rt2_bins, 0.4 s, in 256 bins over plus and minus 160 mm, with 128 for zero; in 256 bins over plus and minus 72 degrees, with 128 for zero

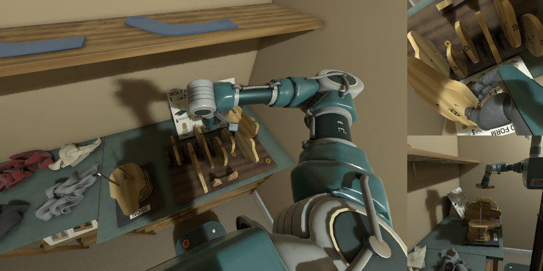R 455 -240 338, 45 -81 -37, -1 41 -91, 11, tips 15 34 124, 23 60 126, 6 59 124, -10 43 56, -22 42 51. Base. Head -20 53. Camera 123 -30 724, 56 -20 -80, -34 -94 0

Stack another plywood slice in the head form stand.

0 113 171 128 99 128 129 255 128 128 128 128 128 128 128 128 128 128 128 128 128 128 128 128 128 128 128 128
